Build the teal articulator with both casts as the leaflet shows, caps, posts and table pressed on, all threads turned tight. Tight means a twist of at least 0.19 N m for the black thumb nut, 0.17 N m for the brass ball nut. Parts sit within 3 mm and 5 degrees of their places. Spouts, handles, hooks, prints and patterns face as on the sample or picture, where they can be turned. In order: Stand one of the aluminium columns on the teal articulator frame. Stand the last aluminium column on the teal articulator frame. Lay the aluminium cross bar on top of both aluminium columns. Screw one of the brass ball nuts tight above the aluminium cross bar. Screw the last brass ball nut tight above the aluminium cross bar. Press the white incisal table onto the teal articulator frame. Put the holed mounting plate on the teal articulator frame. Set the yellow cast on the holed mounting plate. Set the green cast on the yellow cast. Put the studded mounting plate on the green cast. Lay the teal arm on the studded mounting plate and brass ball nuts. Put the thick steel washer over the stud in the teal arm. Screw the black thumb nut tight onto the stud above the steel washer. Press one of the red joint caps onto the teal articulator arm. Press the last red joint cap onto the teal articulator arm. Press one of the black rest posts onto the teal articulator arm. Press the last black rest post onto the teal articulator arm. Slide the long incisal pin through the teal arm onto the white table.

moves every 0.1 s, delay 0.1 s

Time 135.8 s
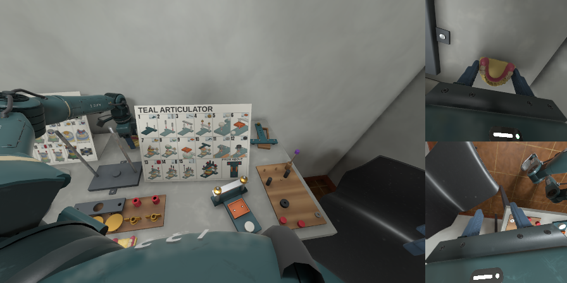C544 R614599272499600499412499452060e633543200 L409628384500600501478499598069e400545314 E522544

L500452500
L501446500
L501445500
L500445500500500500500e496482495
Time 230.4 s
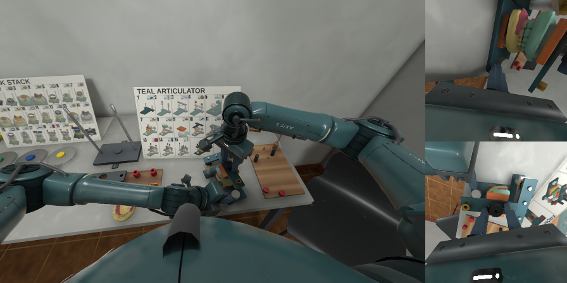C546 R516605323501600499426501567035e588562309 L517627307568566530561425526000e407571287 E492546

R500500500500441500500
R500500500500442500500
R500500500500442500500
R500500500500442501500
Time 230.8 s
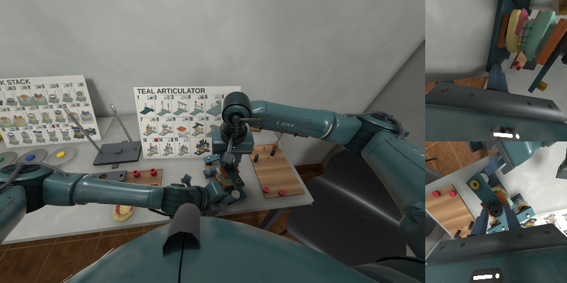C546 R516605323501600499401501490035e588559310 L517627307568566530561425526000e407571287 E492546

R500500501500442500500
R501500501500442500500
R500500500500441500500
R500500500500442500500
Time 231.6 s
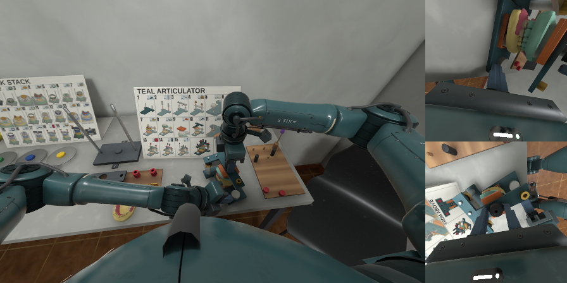C546 R515605323501600500521500402035e589554311 L517627307568566530561425526000e407571287 E492546

R501500500500443500500
R500500500500442500500
R500500500500441500500
R500500500500442500500
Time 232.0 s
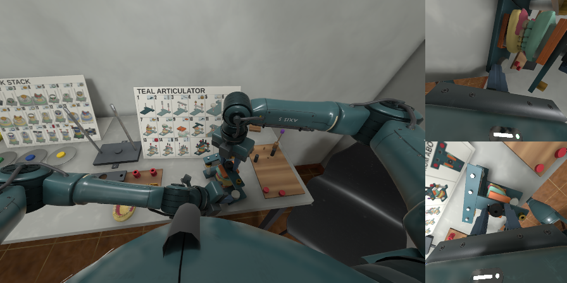C546 R516605323500600500587500450035e589551312 L517627307568566530561425526000e407571287 E492546

R500500501500443500500e501492501
R500500501500442500500
R500500500500442500500
R500500500500442500500
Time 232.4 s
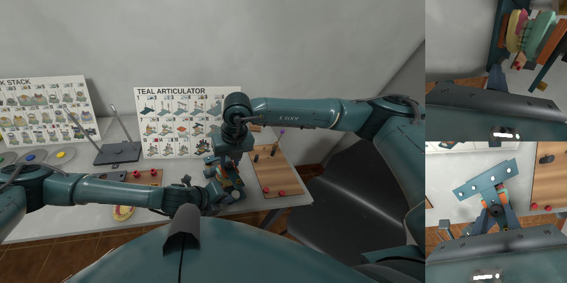C546 R516605323500600500595500530035e590549312 L517627307568566530561425526000e407571286 E492546

R500500500500441500500
R500500500500445500500
R500500500500465500500
hold
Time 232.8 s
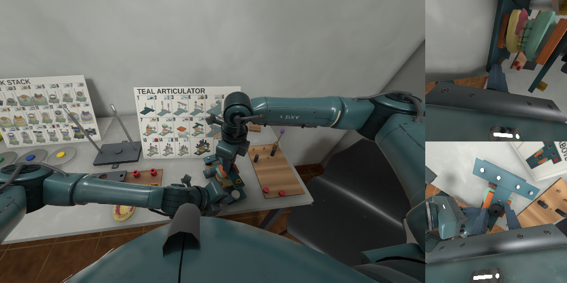C546 R516605323500600499546501589035e590547312 L517627307568566530561425526000e407571286 E492546

R500500500500498499500
R500500500500500499495
R500500500500500500500
R500500501500500500495
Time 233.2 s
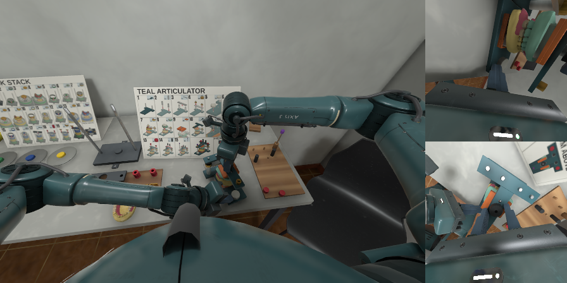C546 R516605323501600499541500591031e589547312 L517627307568566530561425526000e407571286 E492546

R500501501500500500495
hold
R500501500500500500495
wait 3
R500503500
R500505500500504500500
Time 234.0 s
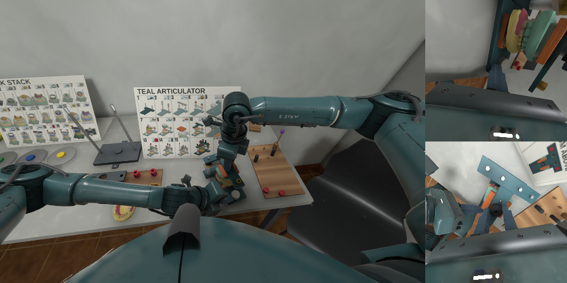C546 R515605323501600499541500591026e589547312 L517627307568566530561425526000e407571286 E492546

R500505500500524500500
R500505500500545500500
R500505500500556500500
R501505500500558500500
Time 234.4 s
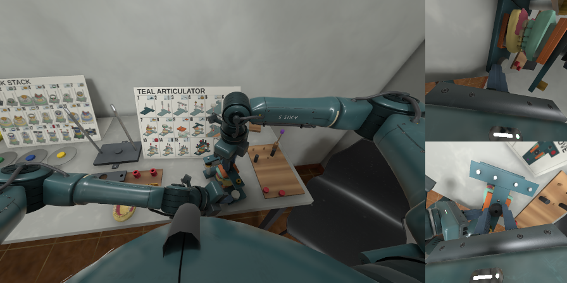C546 R515605323501600500567500574026e589548312 L517627307568566530561425526000e407571287 E492546

R501505500500558501500
R501505500500559500500e501504499
R500505500500559500500
R500505500499559500500
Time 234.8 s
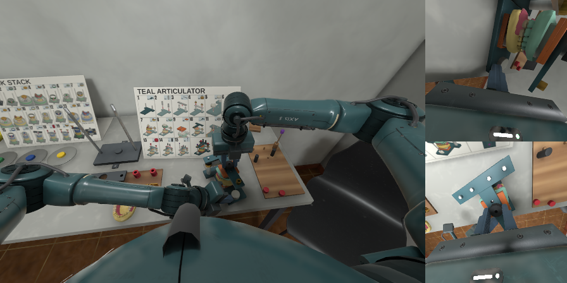C546 R516605323500600500600500500026e589550312 L517627307568566530561425526000e407571287 E492546

R500505500499559500500
R500505500500559500500
R500505500500559500500
R501505500500559500500
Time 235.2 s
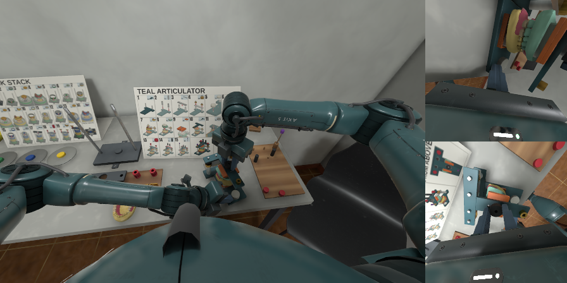C546 R515605324501600500567499426026e589552312 L517627307568566530561425526000e407571287 E492546

R500505500500559501500
R500505500500559500500
R500505500500559500500
R501505500500558500500
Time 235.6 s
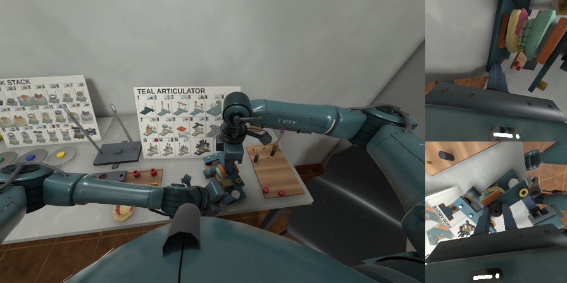C546 R515605324500600500489500401026e589555311 L517627307568566530561425526000e407571287 E492546

R501504500500559500500e501506498
R501504500499560500500e500507498
R500504500499559500500e500507498
R500504499500559500500
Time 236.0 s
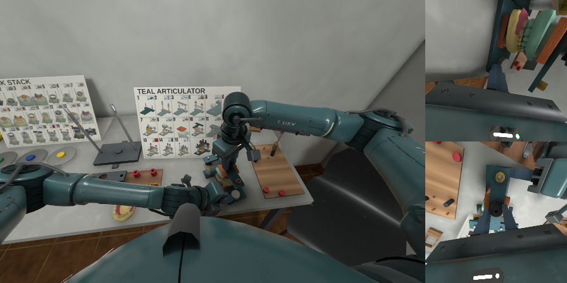C546 R516605323500600500419500441026e589557311 L517627307568566530561425526000e407571287 E492546

R500504499500559500500
R501504500499558500500
R501504500499559500500
R500504499500559500500
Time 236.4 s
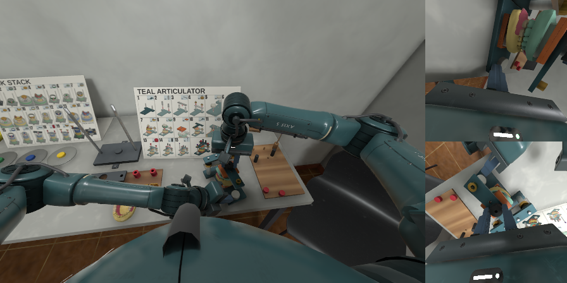C546 R515605323500600500402500521026e588560310 L517627307568566530561425526000e407571287 E492546

R500504499500559500500
R500504500499555500500
R501504500499535500500
R501504500500514500500
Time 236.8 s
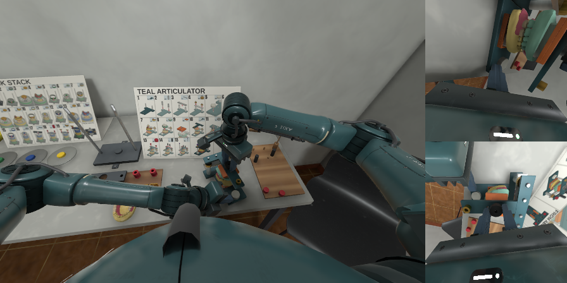C546 R515605323501600500448500585026e587564309 L517627307568566530561425526000e407571287 E492546

R501504500500503500500
hold
R501504500500504500500
R501504500500523500500
